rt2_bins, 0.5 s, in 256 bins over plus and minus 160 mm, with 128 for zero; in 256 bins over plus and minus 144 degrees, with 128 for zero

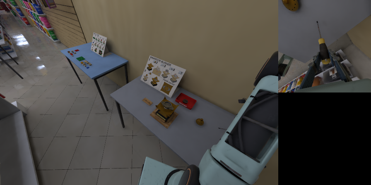R 429 -359 173, -30 -23 -93, 62 -78 0, 32. Base. Camera -4 162 749, 66 23 -72, 34 -94 0

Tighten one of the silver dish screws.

0 142 138 141 113 147 125 255 128 128 128
